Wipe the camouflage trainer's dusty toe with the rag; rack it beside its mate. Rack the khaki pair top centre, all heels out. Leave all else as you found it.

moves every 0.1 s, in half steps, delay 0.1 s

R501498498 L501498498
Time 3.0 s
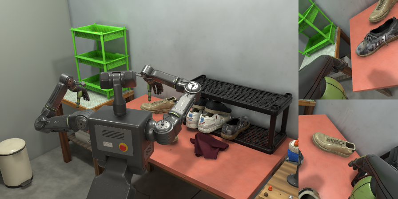C524 R497695703500600501538499593096t515488623i521606624m504606625r487607622l472604602e552665639 L383703708500600500463500407096t515512623i521394624m504394625r487393622l472396602e338710648

R501496498 L501494498
R501488498e499490502 L501486498e500492500
R501478498e499478502 L501476498e500480500
R503466497e499468502 L501466498e501470498
R501458496e499460502 L503458497e501462498
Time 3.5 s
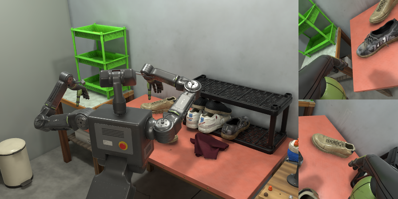C524 R497691703500600500538500593096t515488623i521606624m504606625r487607622l472604602e552661640 L383699708500600500463500407096t515512623i521394624m504394625r487393622l472396602e338705648

R500450497e497452500 L503450497e500454500
R501444498e496448499 L501444498e499448502
R501446498e496452499 L501444498e499450502
R501454498e497458500 L501454498e500458500
R501460498e499460502 L500460497e500464500
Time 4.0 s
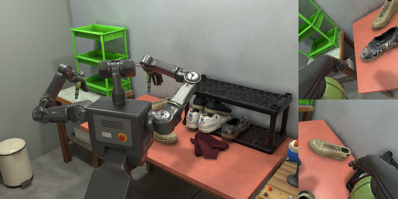C524 R497678703500600500537500593096t515488623i521606624m504606625r487607622l472604602e551648639 L383685708500600500463500407096t515512623i521394624m504394625r487393622l472396602e338692648

R503460497e499460502 L500460497e501464498
R503458497e499458502 L503456497e500462500
R503456497e499458502 L503454497e500458500
R500454497e497456500 L503452497e500458500
R500456497e499458502 L501456498e500460500
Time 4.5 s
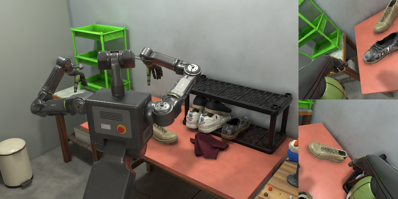C524 R497666703500600500538500593096t515488623i521606624m504606625r487607622l472604602e551637639 L383674708500600500463500407096t515512623i521394624m504394625r487393622l472396602e338681649

R500456497e499458502 L500458497e501462498
R503454497e499456502 L500456497e501460498
R503452497e499454502 L503452497e500456500
R503454497e499456502 L503452497e500456500
R501454496e499456502 L503452497e500456500
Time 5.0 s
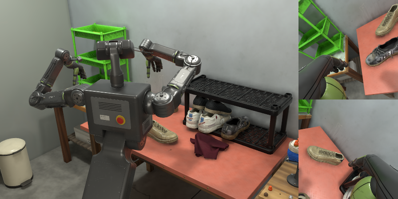C524 R497655703500600500538500593096t515488623i521606624m504606625r487607622l472604602e551625639 L383662708500600500463500407096t515512623i521394624m504394625r487393622l472396602e338669648

R501454496e497454500 L501452496e500458500
R500456497e497456500 L501456496e500460500
R501460498e499462502 L500458497e500462500
R500460497e499462502 L501460498e501462498
R501462496e500462503 L501462498e501466498
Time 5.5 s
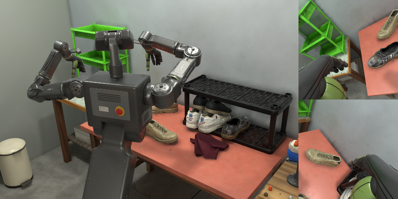C524 R497644703500600500537500593096t515488623i521606624m504606625r487607622l472604602e551614639 L383651708500600500463500407096t515512623i521394624m504394625r487393622l472396602e338658648

R501472496e500468503 L503472497e503476497
R503484497e499482502 L501484496e503486497
hold
hold
hold
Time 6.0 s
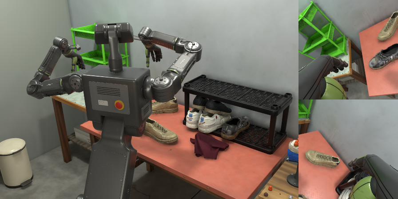C524 R497640703500600500538500593096t515488623i521606624m504606625r487607622l472604602e552610640 L383648708500600500463500407096t515512623i521394624m504394625r487393622l472396602e338655648

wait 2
Li500499500
L503496497t500505498i500493497m500497498r500499500
Lt500513493i500485492m500489494r500493496l500497498
Lt500519488i500480487m500483489r500487492l499491494
Lt500518487i500482486m500484488r500485489l498483486
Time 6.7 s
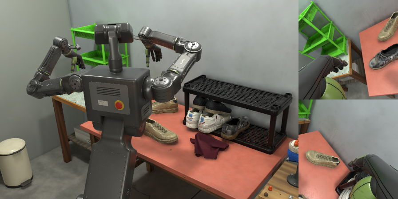C524 R497640703500600500538500593096t515488623i521606624m504606625r487607622l472604602e552610639 L383648708500600500463500407096t515521619i521385620m504386621r487389619l472394601e338655648

Lt499511490r500485488l498483484
Lt500505494i500495494m500492493
Lm500495496r500493494l499495494
Li500499499
Ri500501500 Lr500498499
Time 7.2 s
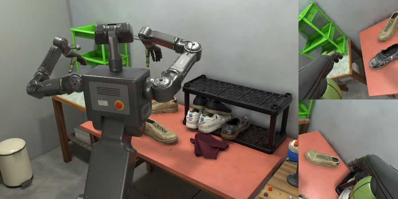C524 R497640703500600500537500593096t515488623i521606624m504606625r487607622l472604602e552610639 L383648708500600500463500407096t515536606i521371607m504370608r487370605l469375584e338655648

Rt500495498i500507497m500503498r500501499
Rt497486493i500515491m500511494r500507496l500503498
Rt500480487i500521486m500517489r500516491l500507495
Rt500482486i500517486m500516488r500517489l498515487
Rm500513489r500515488l498517484
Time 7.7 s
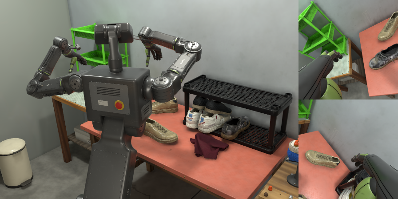C524 R497640703500600500538500593096t515468611i521625611m504622615r487621613l472611598e552610639 L383648708500600500463500407096t515536606i521370607m504370608r487369604l469375584e338655648

Rt501495495r500510491
Rm500504497
Ri500501499r500502498l498505494
R501492496t500506506i500490508m500491508r500489509l501490509 L500488497t500494506i500510508m500509508r500510508l502508509
R501476496t500512510i500488510m500488510r500488510l501488511 L500470497t500488510i500512510m500512510r500513510l503510511
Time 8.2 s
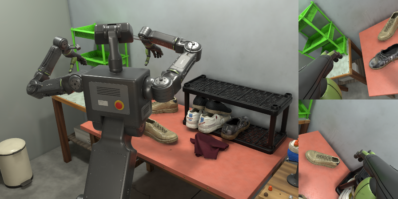C524 R497640703500600500538500593096t515465608i521627609m504628611r487628607l471619590e552610639 L383647708500600500463500407096t515535608i521373609m504372610r487371607l470377586e338654648

R503458497t500512508i500488509m500488509r500488509l501493506 L503456497i500513509m500512509r500513510l502510510
R503444497t500510506i500492506m500492506l500498501 L503452497t500492505i500513508m500512508r500512508l501511509
R501440498i500494503m500495503r500495503 L501458496t500495503i500512507m500512507r500512507l500511508
R500448497t500504502i500495503m500495503r500496503e485462490 L500476497t500496503i500510506m500512506r500512505l500510507
R501464496t500503502r500496503e490462487 Lt500496503i500510504m500512503r500512503l500509506
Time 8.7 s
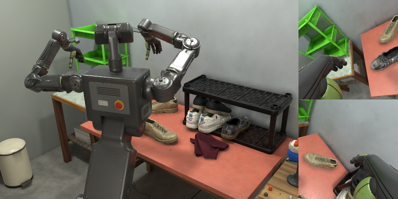C524 R497627703500600500537500593096t515480619i521612620m504614621r487615617l473607601e549602638 L383638708500600500463500407096t515521618i521393623m504392624r487393621l472395602e337645650

R501482496t500501501i500498501 Lt500495503i500511502m500511501r500507501l500508504
Rt500512503i500490503m500494501 Lt500492504m500505500r500505500
Rt500498499i500501500m500501500 Lt500487504m500504500r500504500
R503498497t500498499i500503499m500502499 Lt500487503i500501500
L501496496t500492502i500505501m500503500
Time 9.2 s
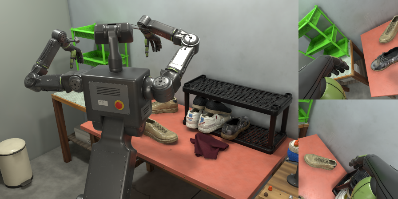C524 R497625703500600500537500593096t515483620i521610622m504611622r487612619l473607601e548600637 L383638708500600500463500407088t515506624i521404625m504403625r487403622l472403606e337645650

Rm500501500 Lt499500500i500501500m500501500
R502496494 L502494494t500491501i500504500m500502500
R502494494 L504494493t501476501i500510501m500506500
L502494494t500499500i500497500m500499500
hold
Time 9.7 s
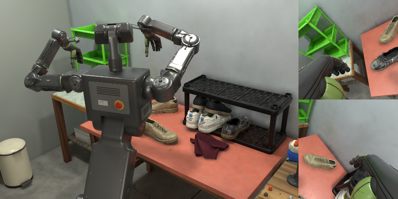C524 R497624703500600500537500593096t515482620i521611621m504612622r487612619l473607601e548599636 L383637708500600500462500407066t515490626i521411626m504408625r487403622l472403606e337645650

Li500493499
Lt500505499
B499499497
B493493486
B485484470
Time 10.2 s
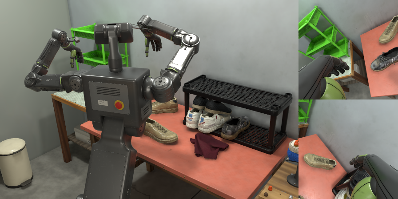C524 R499625702500600500539500592096t515482620i521611621m504612622r487612619l473607601e550599634 L385638708500600500461500408084t515502624i521404626m504404625r487403622l472403606e338644650

R507496488 B476475453
B470468441
B466465435
B466465434
B469469439
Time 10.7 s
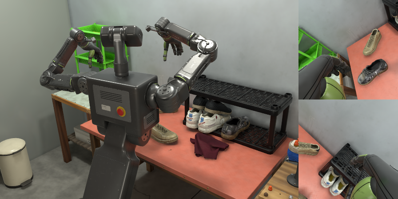C524 R532624667500600501557499582096t515482620i521611621m504612622r487612619l472607600e566599591 L421636697499600501443500418084t515503624i521404626m504404625r487403622l472403606e362644652

B474474449
B482482464
B491491482
hold
hold
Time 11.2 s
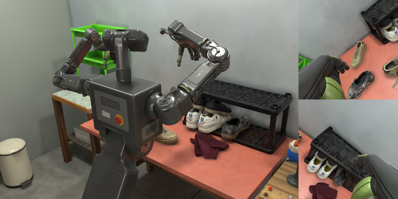C524 R544624647500600501566499575096t515482620i521611621m504612622r487612619l472607600e570599569 L438637690500600501434500425084t515503624i521404626m504404625r487403622l472403606e375644652

hold
hold
hold
hold
hold
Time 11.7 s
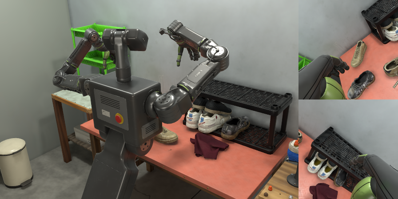C524 R544624648500600500566500575096t515482620i521611621m504612622r487612619l472607600e570599569 L438637691500600501434500425084t515503624i521404626m504404625r487403622l472403606e375644652

hold
hold
hold
hold
Le508508506
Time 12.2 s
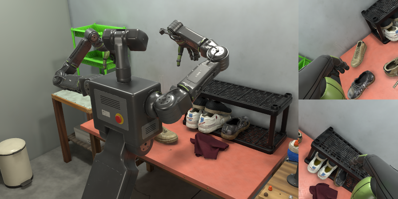C524 R544625649500600500566500575096t515482620i521611621m504612622r487612619l472608600e570599569 L437637691500600500434500425084t515503624i521404626m504404625r487403622l472403606e375644652

L502496494e514514511
Le515516513
Rl499503498 Le520516514
L501496498e520518514
Rl500502499 L503496497e521518515
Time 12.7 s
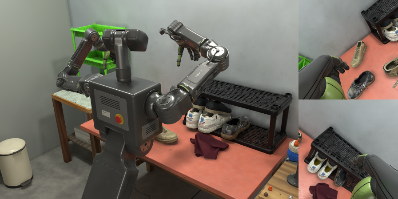C524 R543624649500600500566500575096t515482620i521611621m504612622r487612619l472610599e570599569 L437637691500600500434500425084t515503624i521404626m504404625r487403622l472403606e379648655

L514500496500504500500e520512514
L535506498500512500500e505494507
L551510498502518501500e496478502
R501498496 L552512499500518500500e493470499
L548508498501516498500e490464497
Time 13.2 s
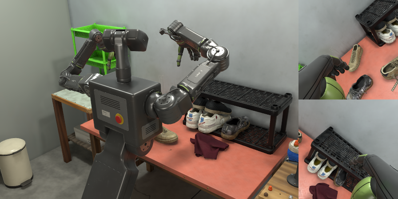C524 R544624648500600500566500575096t515482620i521611621m504612622r487612619l472610598e570599569 L446639692499600500426500432084t515503624i521404626m504404625r487403622l472403606e380645657

L549510497501514498500e488456495
L549512497501514498500e494462501
L547510497501514498500e514486514
L548510498500516497500e540518530
L551510498500516500500
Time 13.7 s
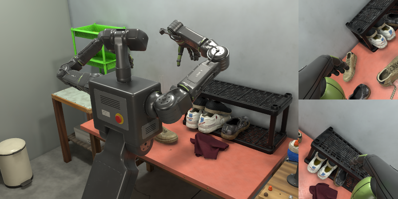C524 R544624648500600500566500575096t515482620i521611621m504612622r487612619l472610598e570599569 L459643692500600500418500443084t515503624i521404626m504404625r487403622l472403606e382640659

L549512497500514500500
L565518494501518498500
L583524491501526498500
L598530488500530500500
L602534486500530500500
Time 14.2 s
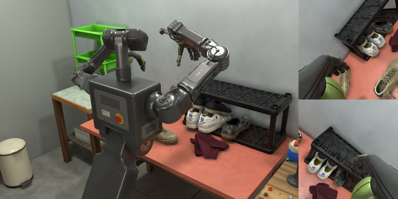C524 R544624648500600500566500575096t515482620i521611621m504612622r487612619l472610598e570599569 L478650692500600500408500460084t515503624i521404626m504404625r487403622l472403606e401650669

L599538484503530500500
L596540481501528498500
L593542476501528498500
L593544473500526500500
L591546469500524500500
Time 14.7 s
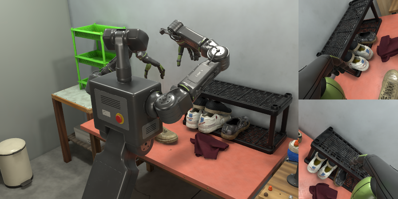C524 R544624648500600500566500575096t515482620i521611621m504612622r487612619l472610598e570599569 L504661687500600500401500486084t515503624i521404626m504404625r487403622l472403606e422658673

L587548463501522498500
L584552461501522498500
L580552457501520498500
L578554453501516498500
L575556450501514498500
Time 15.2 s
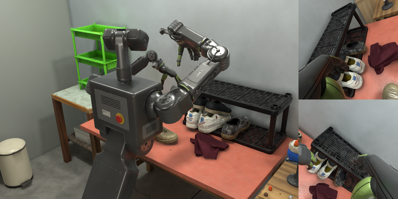C524 R544624649500600500566500575096t515482620i521611621m504612622r487612619l472610598e570599569 L527676678500600500400500505084t515503624i521404626m504404625r487403622l472403606e439665670

L573558449500512500500
L572558448500510500500
L570558444501510498500
L568558442501508498500
L566560443501506498500
